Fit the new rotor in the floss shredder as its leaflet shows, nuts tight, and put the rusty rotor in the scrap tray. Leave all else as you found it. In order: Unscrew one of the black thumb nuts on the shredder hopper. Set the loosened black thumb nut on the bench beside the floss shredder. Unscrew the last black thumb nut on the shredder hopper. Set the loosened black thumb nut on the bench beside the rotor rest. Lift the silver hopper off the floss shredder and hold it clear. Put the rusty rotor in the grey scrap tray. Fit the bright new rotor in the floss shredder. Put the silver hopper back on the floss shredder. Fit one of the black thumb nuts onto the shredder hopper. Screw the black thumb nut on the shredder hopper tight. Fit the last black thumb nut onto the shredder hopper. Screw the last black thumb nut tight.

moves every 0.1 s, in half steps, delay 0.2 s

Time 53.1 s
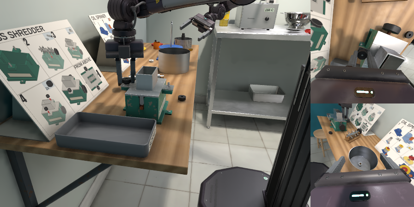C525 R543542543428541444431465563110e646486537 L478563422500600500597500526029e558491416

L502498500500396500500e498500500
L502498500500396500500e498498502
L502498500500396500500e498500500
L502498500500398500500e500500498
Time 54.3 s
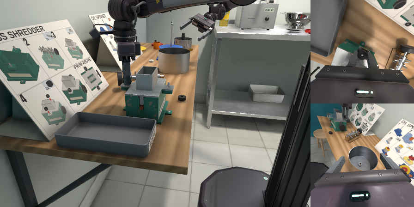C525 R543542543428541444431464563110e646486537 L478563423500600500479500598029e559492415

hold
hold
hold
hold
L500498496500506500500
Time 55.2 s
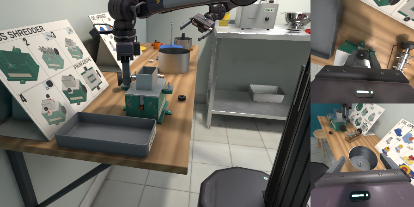C525 R543542543427540444431464563110e646486537 L478563423500600500501500600041e559493413

L502498498500602502500
L502500498500602502500
L502500498502602500500
L502498498502602500500
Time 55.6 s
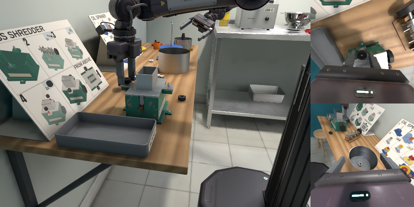C525 R543542543428540444431464563110e646486537 L478563423500600500570500572041e563496407

L502498498500602500500
L504500498500602500500
L500498498500602500500
L502500498500602500500
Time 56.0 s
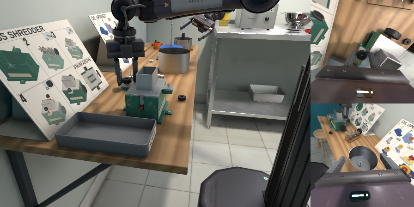C525 R543542543428540444431465563110e646486537 L478563423500600500600500502041e565497403

L502500498502604500500
L502498498502604500500
L500498498500602500500
L500500498500602500500e484494484
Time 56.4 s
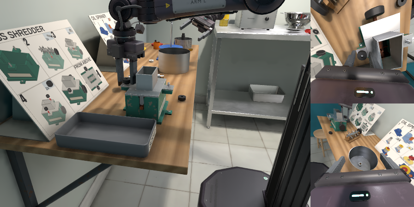C525 R543542543428540444431464563110e646486537 L478563423500600500571500430041e565497400

L500498498500602500500
L502498498500602500500
L504500498500602498500
L502500498500602498500
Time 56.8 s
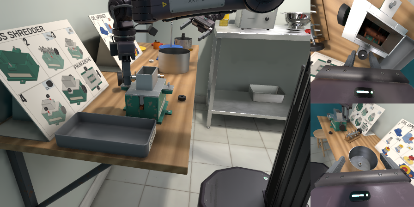C525 R543542543428541444431465563110e646486537 L478563423500600499501499400041e563496397

L500498498502602500500
L502498498502604500500
L502498498500602500500
L502498498500602500500
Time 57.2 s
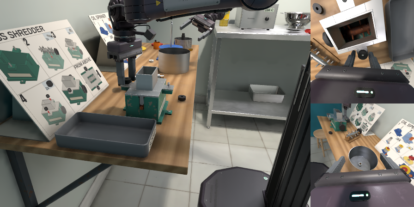C525 R543542543427540444431464563110e646486537 L478563423500600499430499429041e558495394

L502500498500602498500
L500498498500602498500
L500498498500602500500
L502498498500602500500
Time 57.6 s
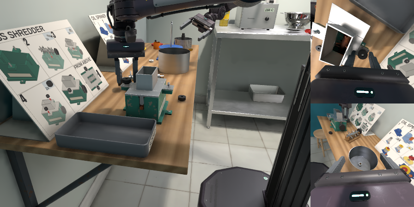C525 R543542543428540444431464563110e646486537 L478563423500600499400500499041e551491389

L504500498500602500500
L502498500502602500500
L502498498502604498500
L502498498500602500500
